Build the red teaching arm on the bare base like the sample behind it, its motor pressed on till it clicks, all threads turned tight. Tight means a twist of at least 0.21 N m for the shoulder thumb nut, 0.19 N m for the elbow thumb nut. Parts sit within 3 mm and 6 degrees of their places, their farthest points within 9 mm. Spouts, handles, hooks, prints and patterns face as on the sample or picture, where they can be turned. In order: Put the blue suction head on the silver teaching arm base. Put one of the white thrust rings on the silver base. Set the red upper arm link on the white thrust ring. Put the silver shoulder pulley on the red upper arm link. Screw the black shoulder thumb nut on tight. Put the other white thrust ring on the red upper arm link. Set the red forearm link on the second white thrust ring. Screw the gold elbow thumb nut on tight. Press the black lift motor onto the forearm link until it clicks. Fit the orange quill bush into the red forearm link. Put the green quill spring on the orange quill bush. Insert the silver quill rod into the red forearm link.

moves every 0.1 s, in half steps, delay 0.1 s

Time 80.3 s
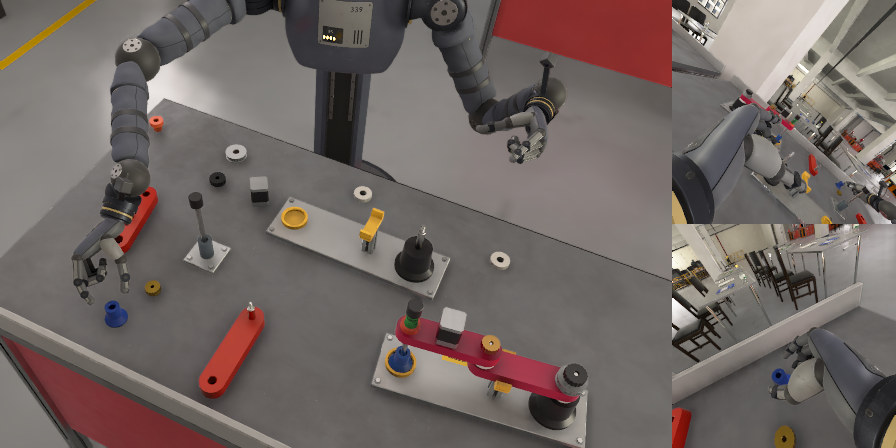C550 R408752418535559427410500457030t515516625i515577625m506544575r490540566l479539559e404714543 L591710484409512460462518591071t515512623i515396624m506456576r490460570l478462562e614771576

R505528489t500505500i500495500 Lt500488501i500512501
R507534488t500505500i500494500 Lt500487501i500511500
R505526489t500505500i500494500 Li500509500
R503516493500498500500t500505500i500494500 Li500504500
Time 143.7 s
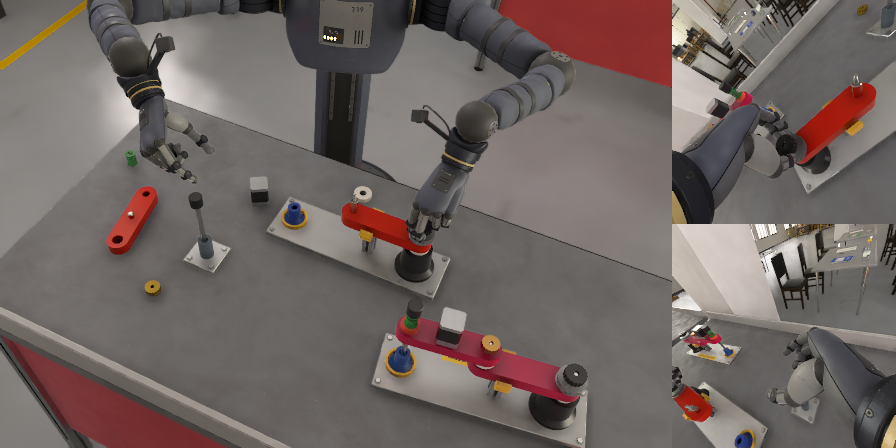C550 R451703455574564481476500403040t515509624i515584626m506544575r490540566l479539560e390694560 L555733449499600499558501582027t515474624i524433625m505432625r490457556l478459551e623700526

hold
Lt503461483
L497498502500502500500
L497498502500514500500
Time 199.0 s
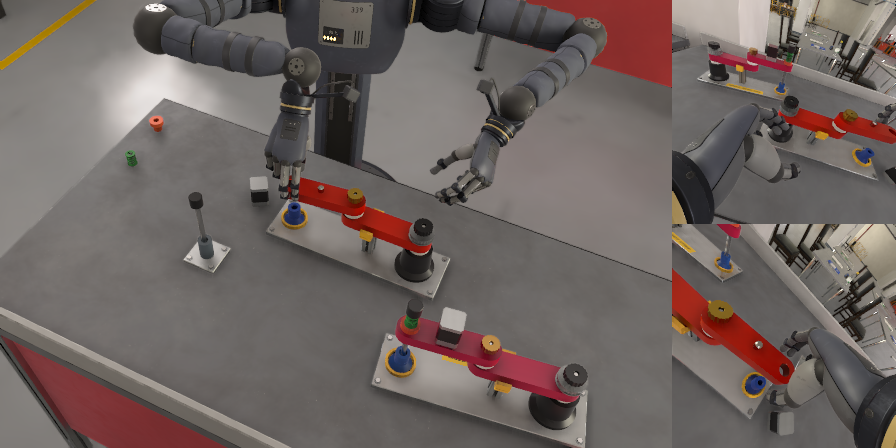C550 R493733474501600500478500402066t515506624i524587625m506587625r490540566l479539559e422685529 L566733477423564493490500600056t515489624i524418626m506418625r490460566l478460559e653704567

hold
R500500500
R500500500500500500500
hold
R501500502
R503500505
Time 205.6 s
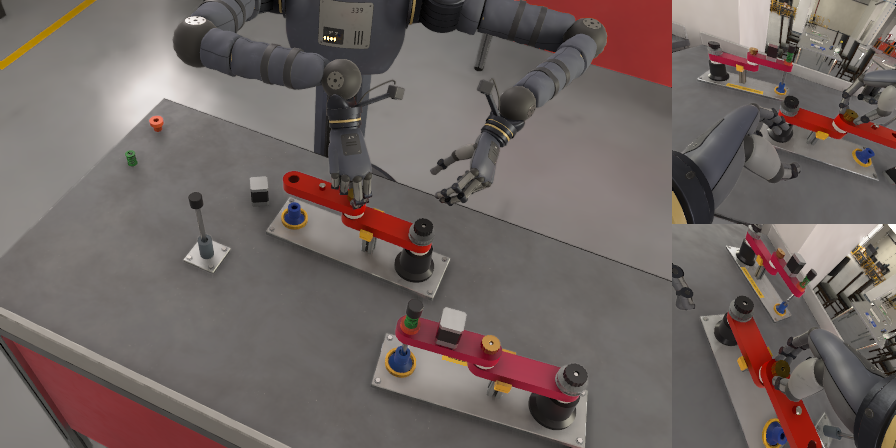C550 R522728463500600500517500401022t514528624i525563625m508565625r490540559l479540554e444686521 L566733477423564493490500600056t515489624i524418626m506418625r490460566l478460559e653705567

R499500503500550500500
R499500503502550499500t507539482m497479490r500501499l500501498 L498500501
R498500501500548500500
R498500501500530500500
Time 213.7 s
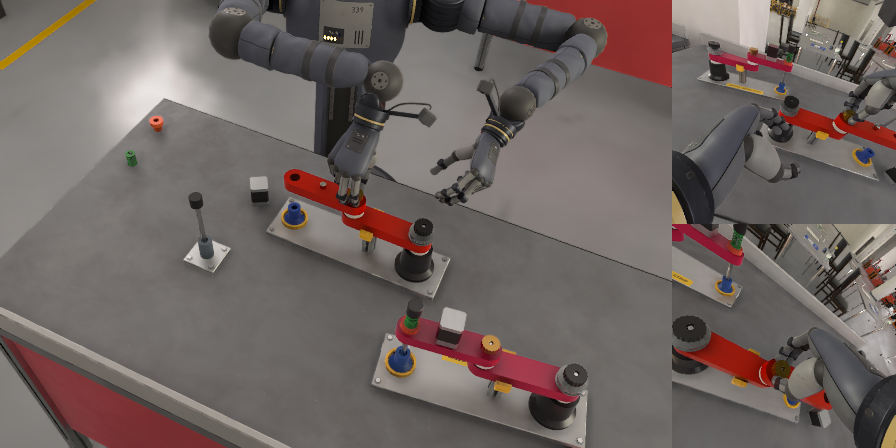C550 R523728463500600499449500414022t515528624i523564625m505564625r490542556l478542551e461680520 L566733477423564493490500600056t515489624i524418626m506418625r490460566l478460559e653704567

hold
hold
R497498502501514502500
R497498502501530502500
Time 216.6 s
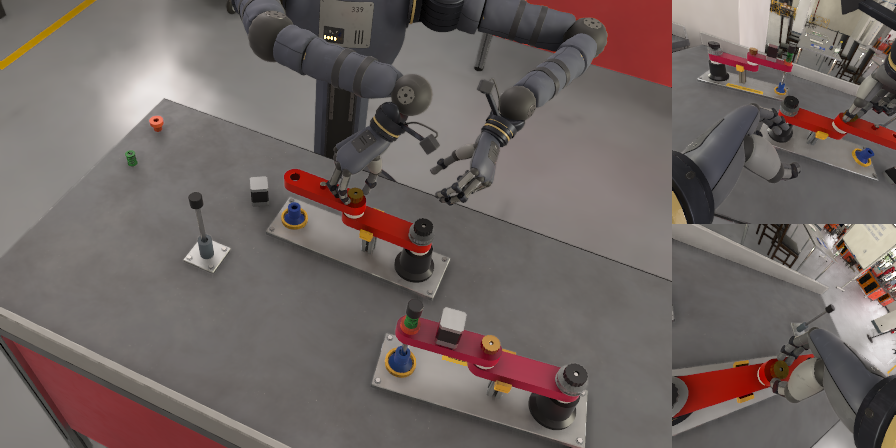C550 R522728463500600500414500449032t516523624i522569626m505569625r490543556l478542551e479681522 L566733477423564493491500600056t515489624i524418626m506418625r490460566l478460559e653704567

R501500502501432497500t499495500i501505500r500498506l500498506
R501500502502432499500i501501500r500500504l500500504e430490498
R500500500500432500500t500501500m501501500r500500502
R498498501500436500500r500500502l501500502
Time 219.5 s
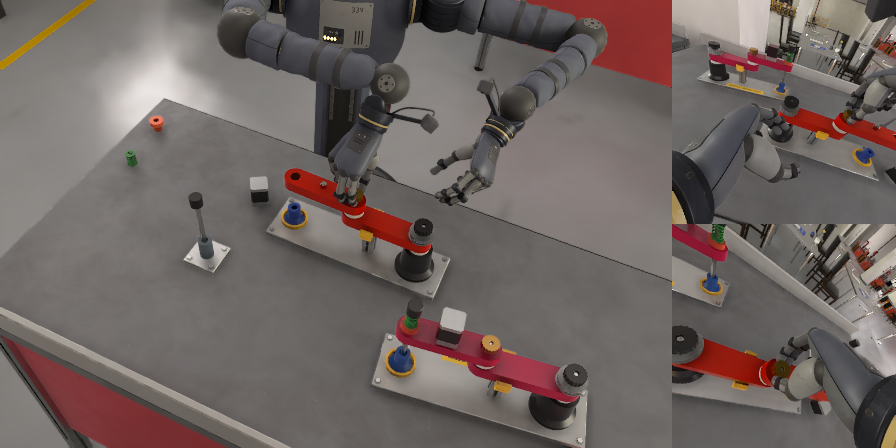C550 R522728463501600500435500424022t515528624i523564625m506564625r490541558l478541553e468680520 L566733477423564493490500600056t515489624i524418626m506418625r490460566l478460559e653704567

R497500502500522500500
hold
Rr499502499
hold
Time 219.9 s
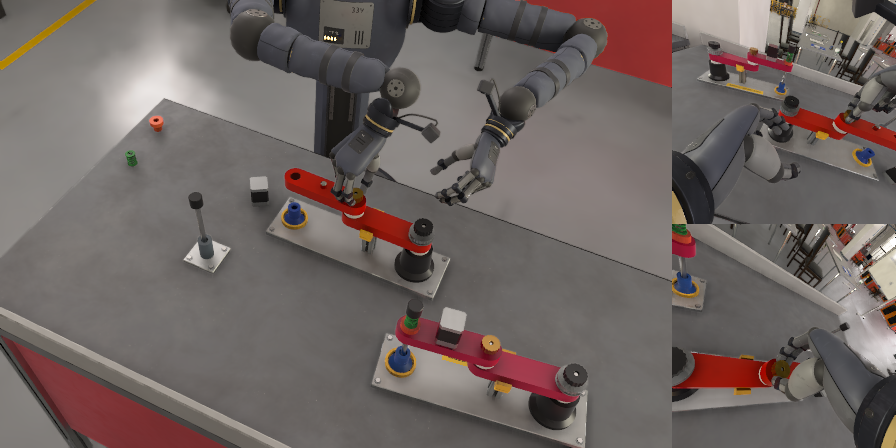C550 R522728463501600500425500434022t515528624i523564625m507564625r490542556l478541551e470680521 L566733477423564493490500600056t515489624i524418626m506418625r490460566l478460559e653704567

R498498501501502502500
R498498501500512500500
R498500504500524500500
R498500504500530500500
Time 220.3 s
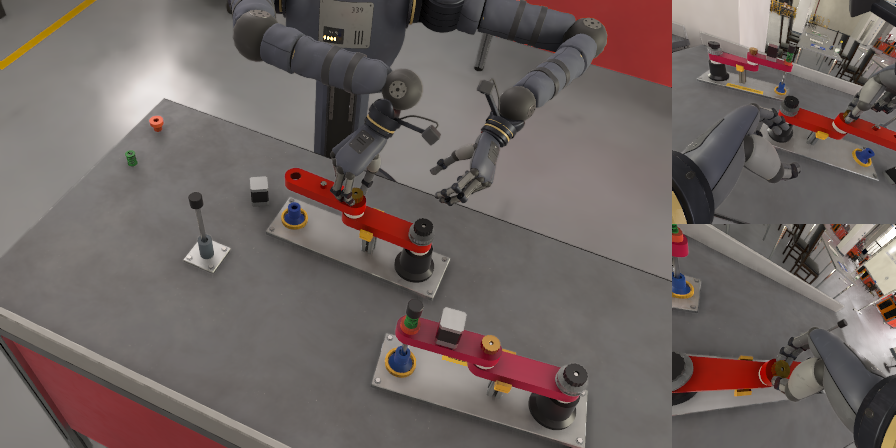C550 R522728463500600500421500439022t515528624i523564625m507564625r489543556l478541551e472681521 L566733477423564493490500600056t515489624i524418626m506418625r490460566l478460559e653704567

R498498501500530500500
R499498503500530500500
R498500504500528500500
R499500503500518500500
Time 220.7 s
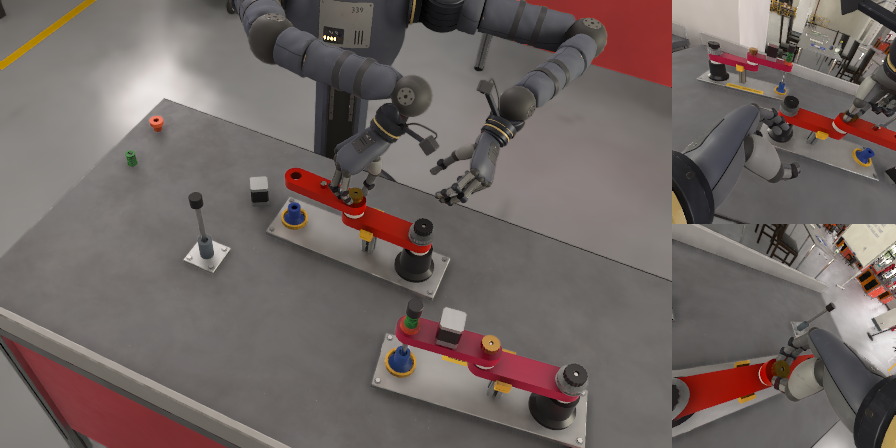C550 R522728463500600499408500461022t515528624i523564625m507564625r489543556l478541551e481683522 L566733477423564493490500600056t515489624i524418626m506418625r490460566l478460559e653704567

hold
hold
R498498501502510499500
R498498501502522499500
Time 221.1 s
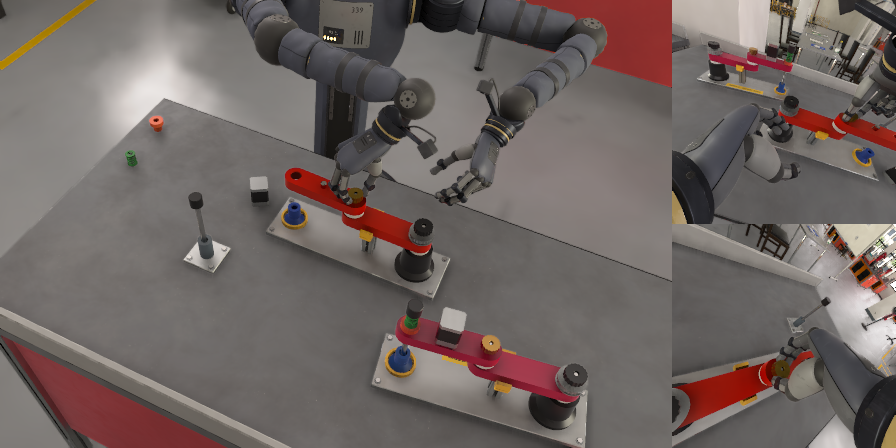C550 R522728463501600500406501467022t515528624i523564625m507564625r489543556l478541551e483684522 L566733477423564493491500600056t515489624i524418626m506418625r490460566l478460559e653704567

R499500503500526500500
R499498503500524500500e534500511
R499498503500514500500
hold
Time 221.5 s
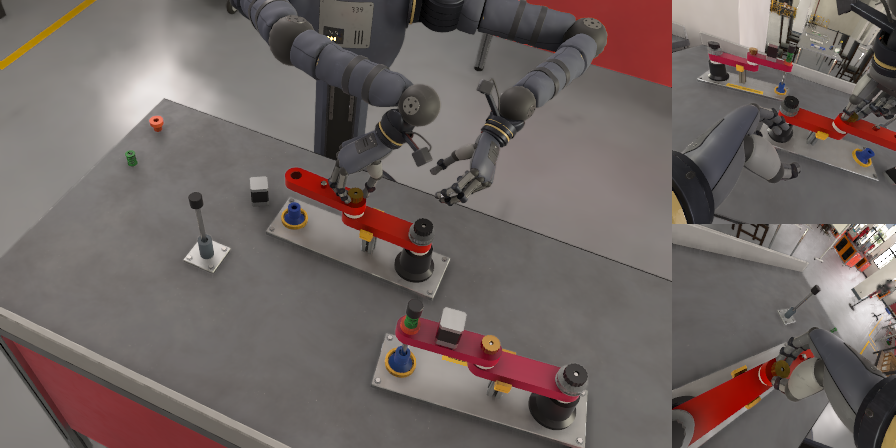C550 R522728463500600500402500483022t515528624i523564625m507564625r489543556l478541551e490684524 L566733477423564493490500600056t515489624i524418626m506418625r490460566l478460559e653704567

hold
R498496501t502530489i498484495m499485494
Rt500511497i500494498m500495498
Rt500499500i500501500m500501500
R498496501500494500500t500498500i499502500m500502500
R498496501500470500500t500497500i499503500m500503500
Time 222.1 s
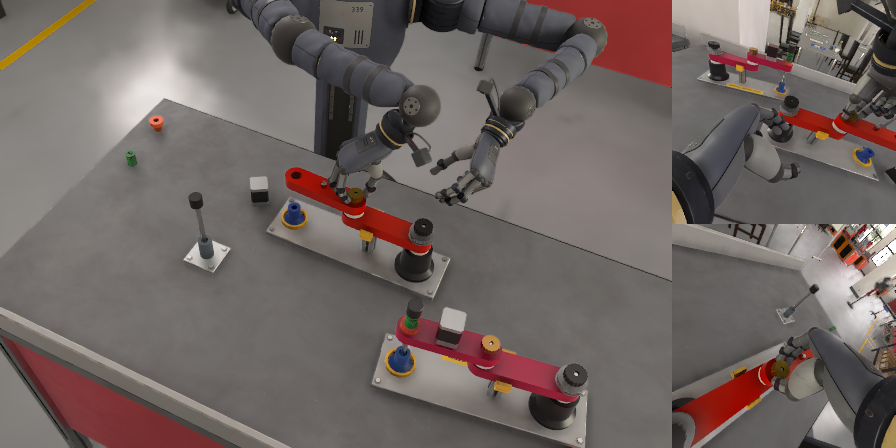C550 R522728463500600500402500482026t515525624i524565625m506566625r489543556l478541551e489684524 L566733477423564493490500600056t515489624i524418626m506418625r490460566l478460559e653704567

R500498500500444500500t500497500i499504500m500504500
R498498501500434500500t500490500i500511500m500511500r500498504l500499504
R498500501500432500500t500492500i501509500m500509500r500499503l500499503
R500500500499432498500t500495500m500505500r500498507l501498505
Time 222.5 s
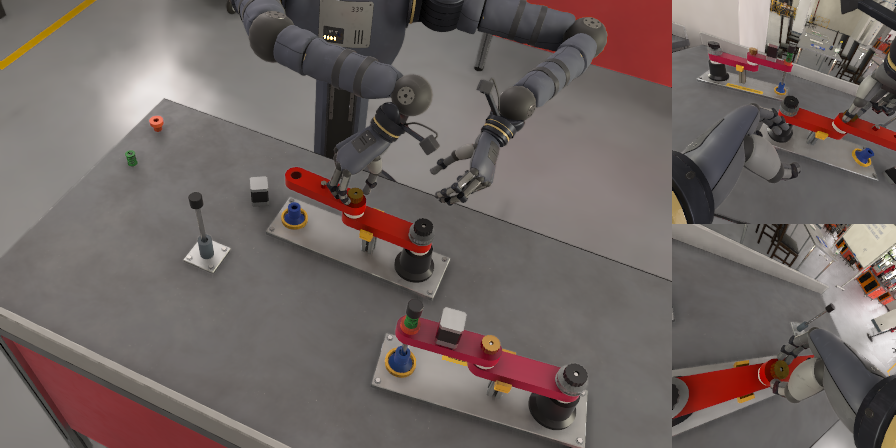C550 R522728463500600500413500450036t515521624i523571625m506572625r490543557l478541552e477681521 L566733477423564493491500600056t515489624i524418626m506418625r490460566l478460559e653704567

R502500499499432498500r500499504l500500503
R500498500500432500500t500501500r500500504l500500503
R498500501500436500500t500501500r500500502l501500502
R498500501500460500500r500500502l501500502
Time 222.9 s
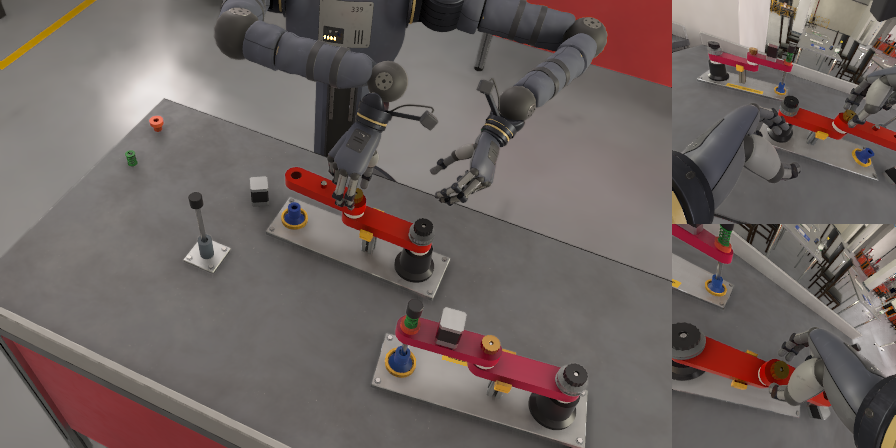C550 R522728463500600500455500410046t515516624i524577625m506577625r490541563l478540557e458680520 L566733477423564493491500600056t515489624i524418626m506418625r490460566l478460559e653704567

Rr500500502
R503500501l500500501
Rr500499501
Rt500504500i500496500m500495500l501499501
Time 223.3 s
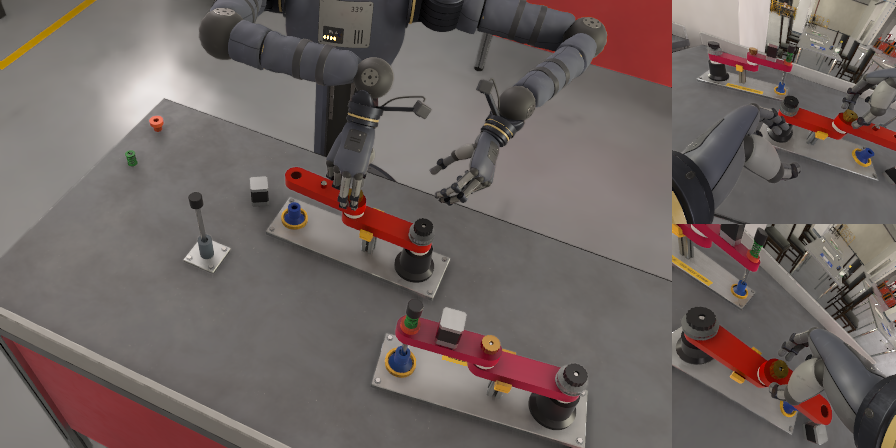C550 R522728464500600500466500406045t515517624i524577625m506577625r490541565l478540559e456680520 L566733477423564493490500600056t515489624i524418626m506418625r490460566l478460559e653704567

R499502498t500505500i500495500
Rt500505500i500495500m500495500
R502502499t500504500i500495500m500495500
Rt500504500i500495500m500495500
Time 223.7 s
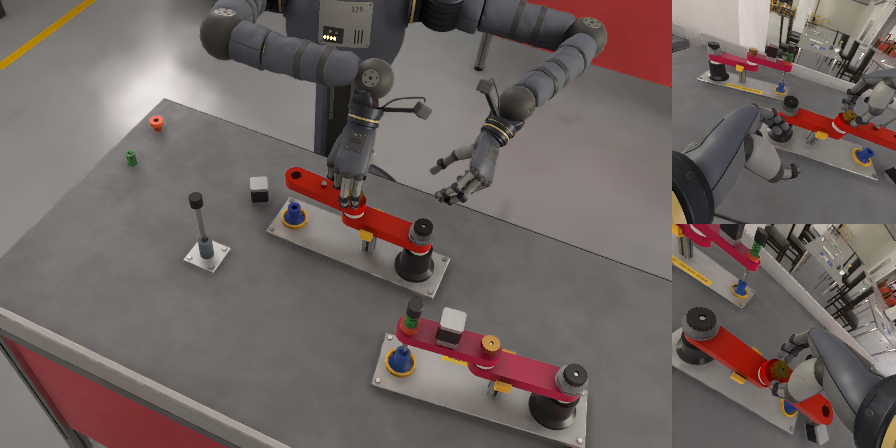C550 R522728463500600500466500406035t515522624i524572625m506571625r490540566l479539559e457680520 L566733477423564493490500600056t515489624i524418626m506418625r490460566l478460559e653704567

Rt500504500i500495500m500495500
Rt500504500i500495500m500495500
Rt500504500i500495500m500499500
Rt500499500i500495500
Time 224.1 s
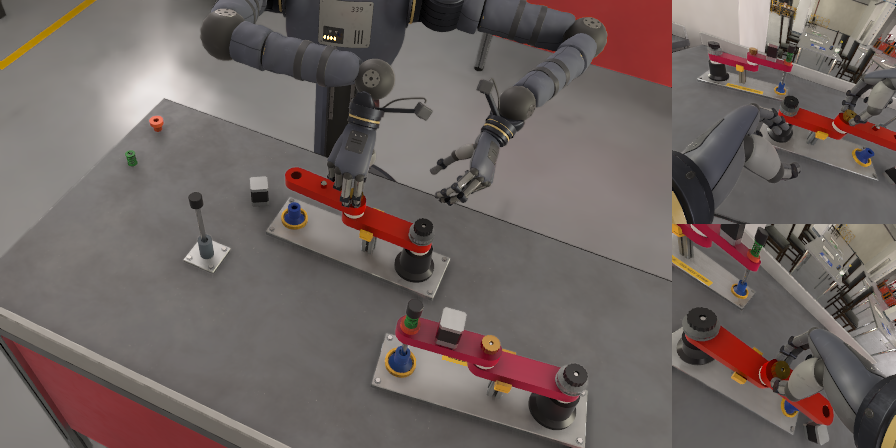C550 R523728463500600500466500406027t515525624i524566625m506567626r490540566l479539559e457681520 L566733477423564493490500600056t515489624i524418626m506418625r490460566l478460559e653704567

Rt500508498i499496499m500495498
Rt502523493i498490496m499487495r500500498l500500498
Rt503531489i498486495m499484494r500500497
R499500503500502500500l501500497
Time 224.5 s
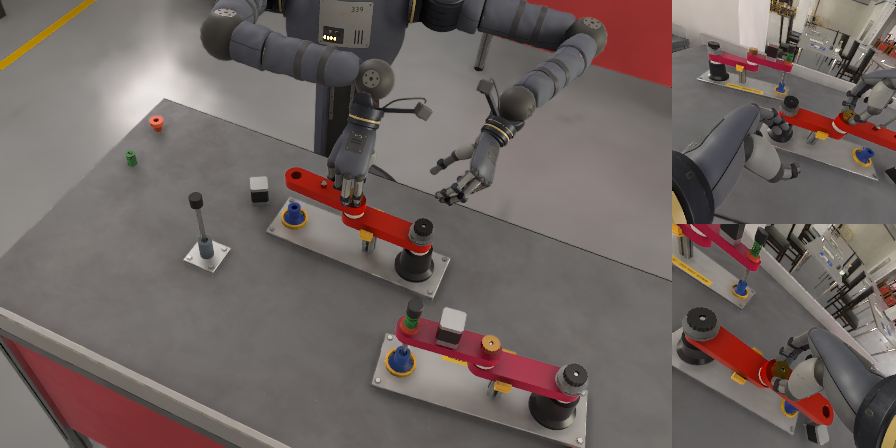C550 R523728463500600500466500406023t516527624i524564625m506565625r490540565l479539558e457681520 L566733477423564493490500600056t515489624i524418626m506418625r490460566l478460559e653704567

R498498501500516500500r500500497
R498498501500530500500i497486495m500485494r500500497l501501497
R498500501500536500500r500500497
R498500501500538500500
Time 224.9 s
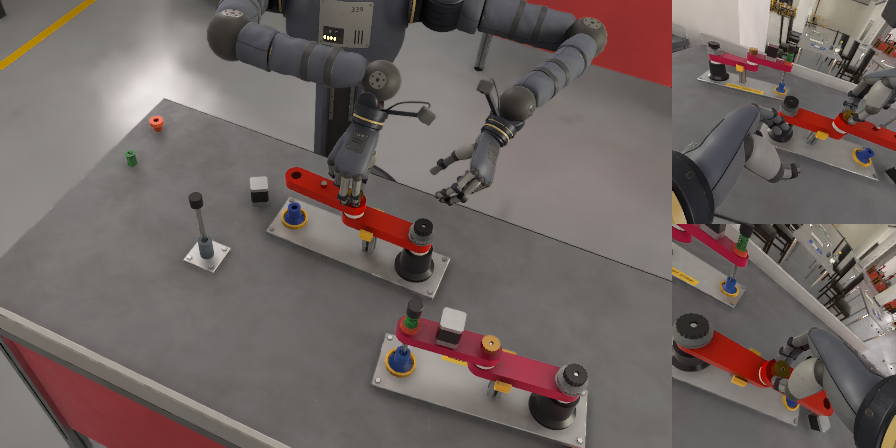C550 R523728463500600500449500414022t516527624i524564625m506565625r490540561l479540555e462681520 L566733477423564493490500600056t515489624i524418626m506418625r490460566l478460559e653704567

R497498502500538500500r500501497l500500498
R497500502500538500500
R497500502500538500500t503531488i498485494m499484493r500501497l500500498
R498498504500536500500t503534486i497483494m499482492r500501498l500501498
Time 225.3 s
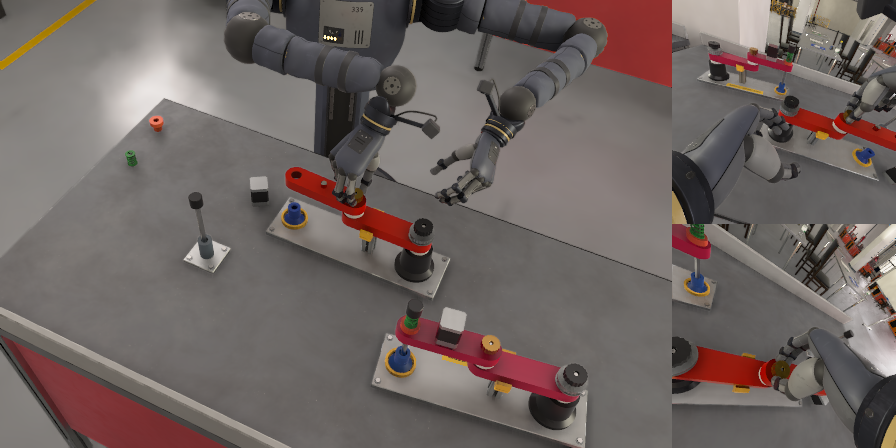C550 R522728463500600499427500432022t516527624i524564625m506564625r490541558l479540552e470682520 L566733477423564493490500600056t515489624i524418626m506418625r490460566l478460559e653704567

R498498504500522500500t504538483i497481493m499481491
Rt504539481i497480492m499480490r500501499l500501499
Rt504539482r500501499l500501500
Ri496480492r499502499
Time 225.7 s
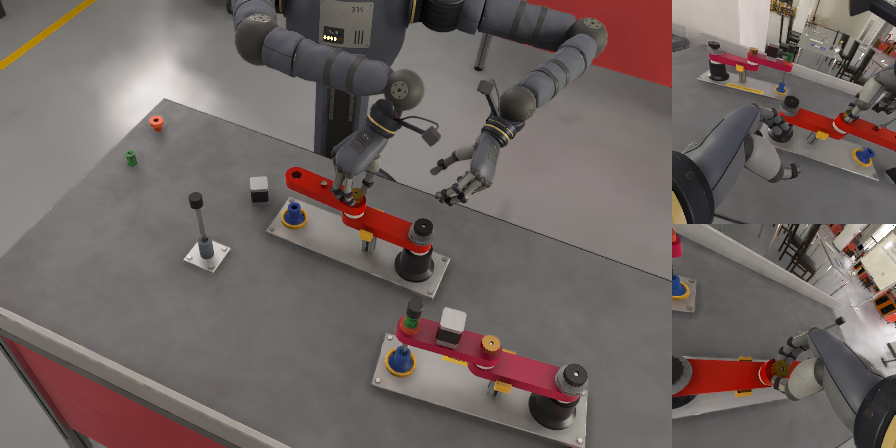C550 R522728463500600499420500440021t516528624i525563625m506565625r490542556l478541551e473682520 L566733477423564493490500600056t515489624i524418626m506418625r490460566l478460559e653704567

R498498501500502500500
R498498501502512499500e514496503
R498500501502524499500
R498498501500528500500
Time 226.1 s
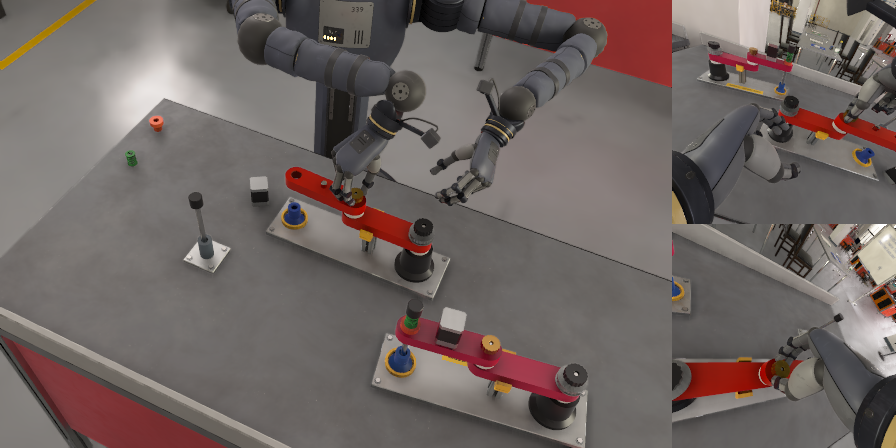C550 R522728463501600500415500448021t516528624i525563625m507564625r489543556l478542551e476682521 L566733477423564493490500600056t515489624i524418626m506418625r490460566l478460559e653704567

R499498503500530500500
R498500504500530500500
R498498504500528500500
R499498503500528500500
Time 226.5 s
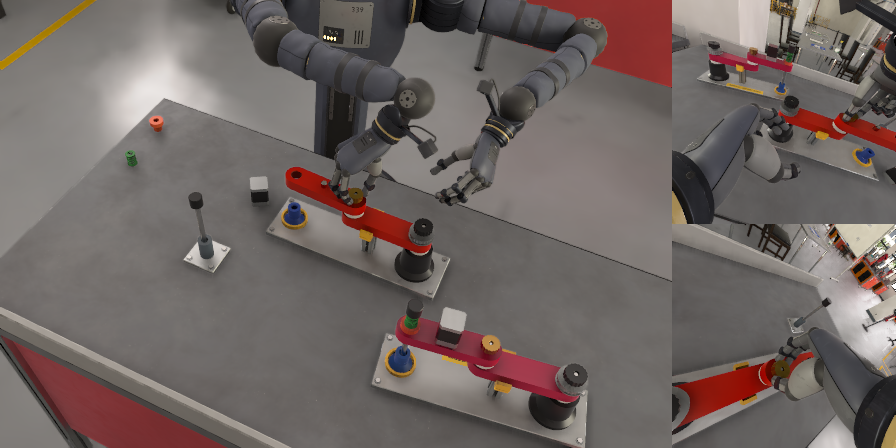C550 R522728463500600500406500465021t516528624i525563625m507564625r489543556l478542551e481684522 L566733477423564493490500600056t515489624i524418626m506418625r490460566l478460559e653704567

R498498501500528500500e540498514
R499498503500518500500
hold
hold
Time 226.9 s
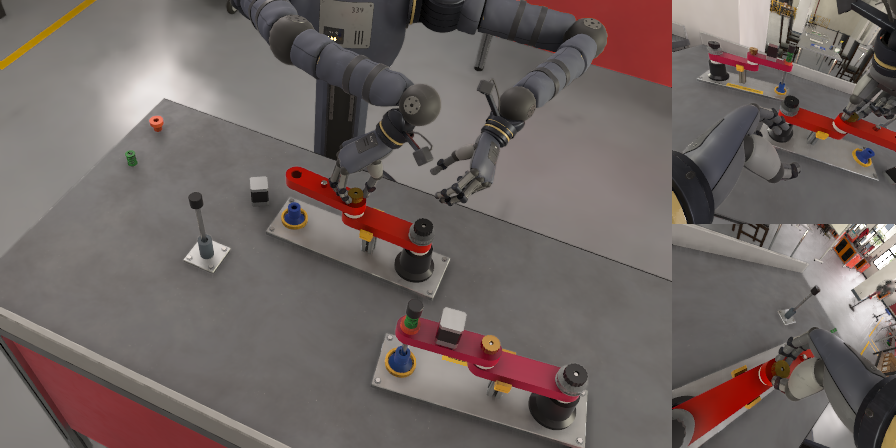C550 R522728463500600500402500481021t515528624i525563625m507565625r489543556l478542551e489684524 L566733477423564493490500600056t515489624i524418626m506418625r490460566l478460559e653704567

R498498501t503530488i497485494m499484493
R498496501t501511497i499495498m500495498
Rt500499500i500501500m500501500
Rt500498500i500502500m500502500
Rt500498500i500503500m500503500
Rt500497500i500504500m500504500
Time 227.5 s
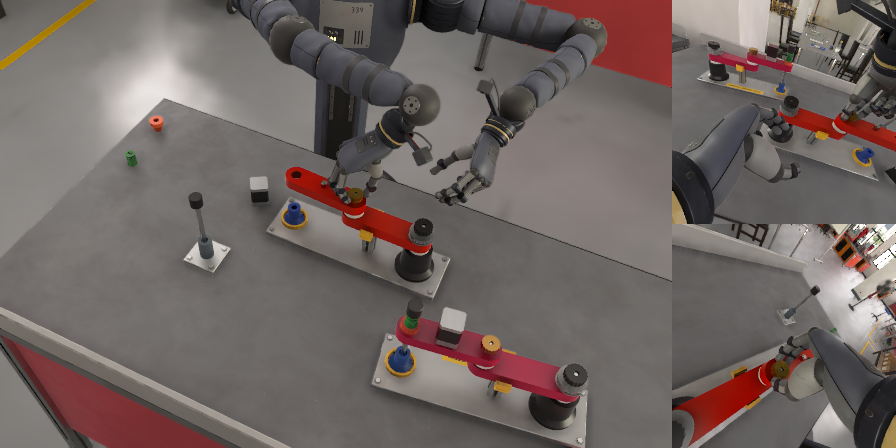C550 R522728463500600500402500481026t515525624i525565625m507567626r489543556l478542551e489684524 L566733477423564493491500600056t515489624i524418626m506418625r490460566l478460559e653704567

Rt500489500i500512500m500511500r500498504l501498502
Ri499512500m500511500r500499503l500499503
Rt500493500r500498506l501498506
Rr500500504
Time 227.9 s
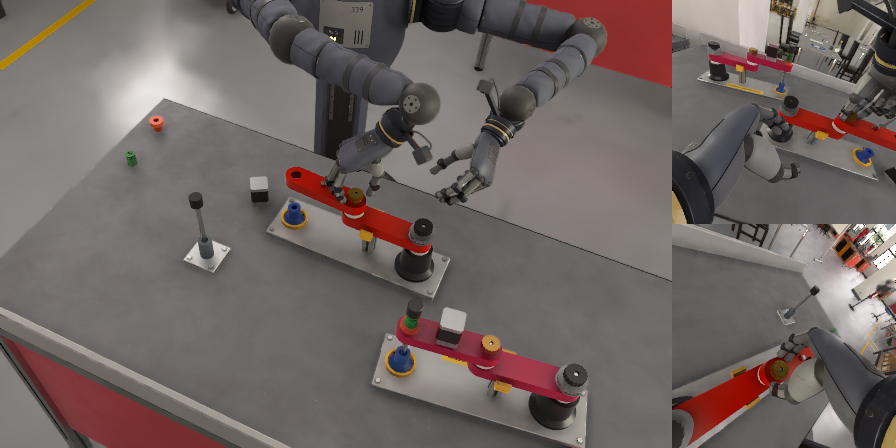C550 R522728463500600500402500481048t515515624i524578625m507578626r490542559l478540554e489684524 L566733477423564493490500600056t515489624i524418626m506418625r490460566l478460559e653704567

R500498500t500498500i500502500m500502500r500500504l500500503
R498494501500496500500t500492500i500508500m500508500r500500502l500500502
R495486503500488500500r500500502
R483480507500480500500
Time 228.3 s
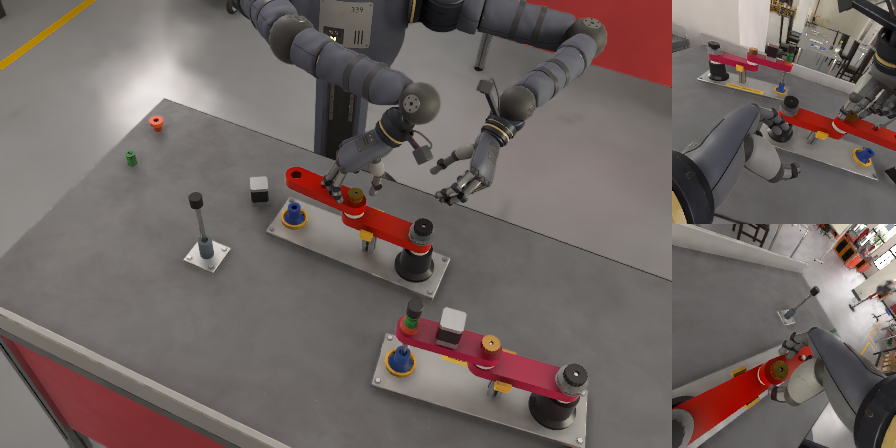C550 R522727464500600500402500478060t515510624i524584625m507584626r490541564l478539558e487683523 L566733477423564493490500600056t515489624i524418626m506418625r490460566l478460559e653704567

R467478512500472500500r500500501l501500501
R448482522500464500500r500499501
R433486529500456500500e372458498
R424496533502450499500r500499501e365454512
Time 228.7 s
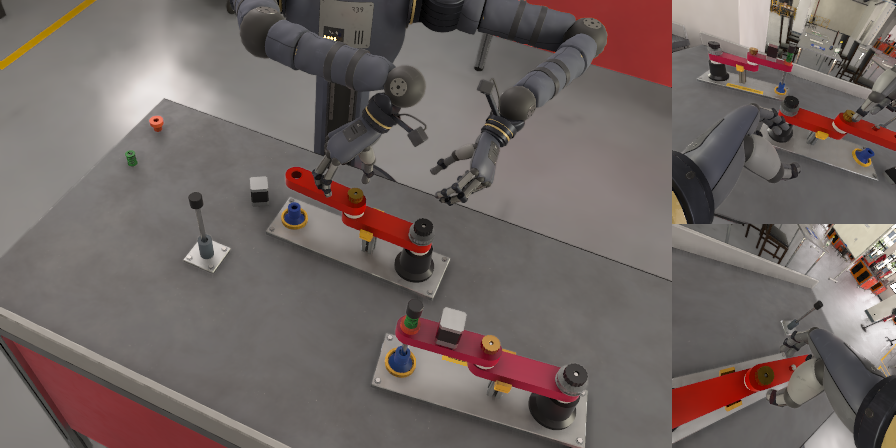C550 R514723467500600499410500456066t515506624i524587625m507587626r490541565l479539559e464676521 L566733477423564493491500600056t515489624i524418626m506418625r490460566l478460559e653704567

R420508538502448499500e363472521
R428522536500448500500e374496523
R439532531501452502500e394508524
R458536523501462502500
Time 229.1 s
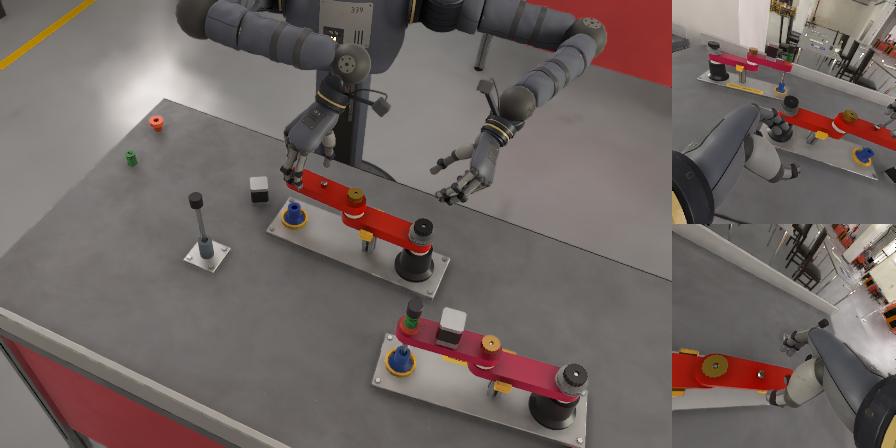C550 R497726474501600499434500425066t515506624i524587625m507587626r490540566l479539559e437673526 L566733477423564493491500600056t515489624i524418626m506418625r490460566l478460559e653704567

R477534513500472500500
R490528507502480499500
R497520502503488501500
R497510499500494500500
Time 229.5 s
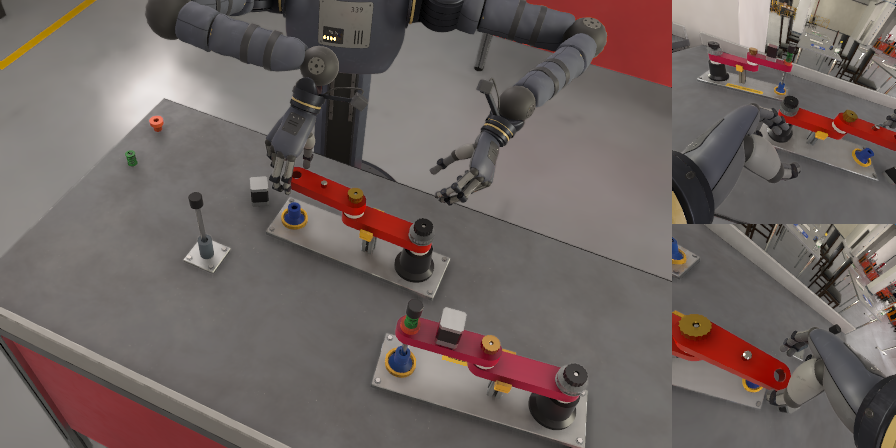C550 R492732477501600500450500413066t515506624i524587625m507587626r490540566l479539559e429676528 L566733477423564493490500600056t515489624i524418626m506418625r490460566l478460559e653704567

hold
R500500500500500500500
hold
hold
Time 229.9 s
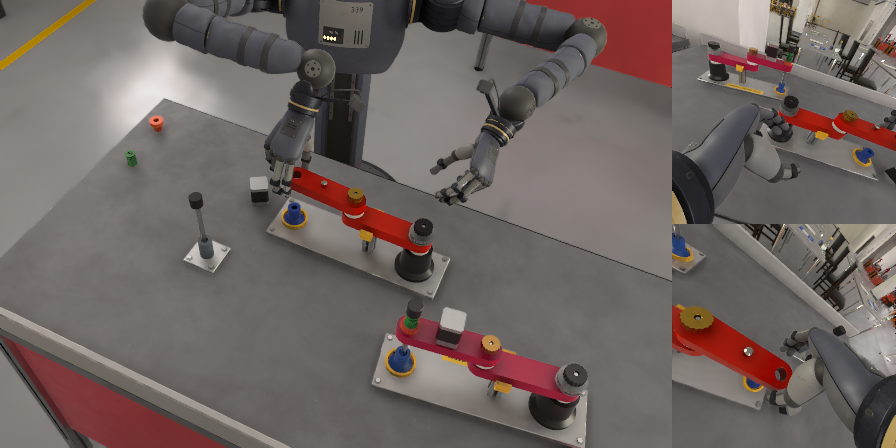C550 R492733477500600500452500412066t515506624i524587625m507587626r490540566l479539559e429677528 L566733477423564493490500600056t515489624i524418626m506418625r490460566l478460559e653704567

R499500498
R497500495
R496500493
R496500493
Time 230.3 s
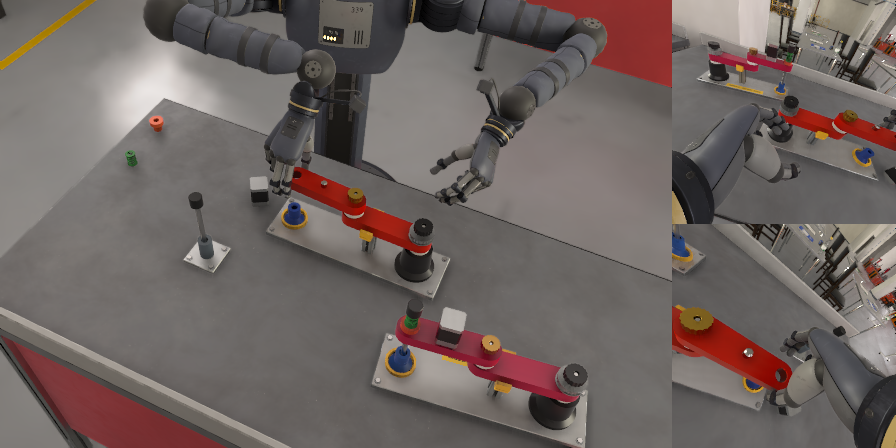C550 R492733476500600500452500412067t515506624i524587625m507587626r490540566l479539559e428677528 L566733477423564493490500600056t515489624i524418626m506418625r490460566l478460559e653704567

R497500492t500501500
R497500492
R497498492t500502500
R496498493
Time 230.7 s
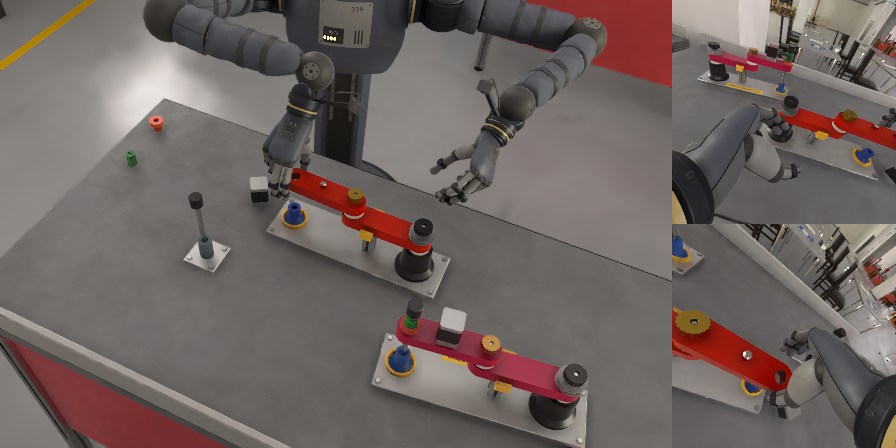C550 R491733475500600500452500412068t515505624i524587625m507587626r490540566l479539559e428677528 L566733477423564493490500600056t515489624i524418626m506418625r490460566l478460559e653704567

R497500495t501503500
hold
Rt501505500
hold
Rt501506501
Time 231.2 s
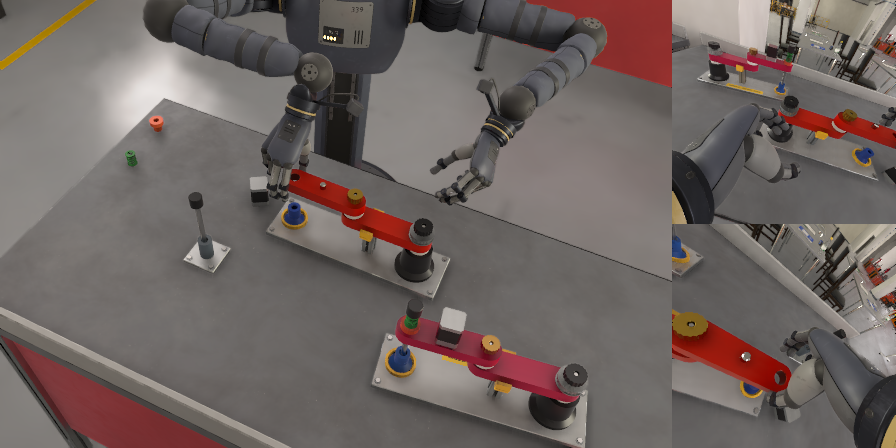C550 R491733474500600500452500412068t515504624i524587625m507587626r490540566l479539559e428677528 L566733477423564493490500600056t515489624i524418626m506418625r490460566l478460559e653704567

R498500497
R498500494
R497500492t501506500
R496500491t502507500
R496500491
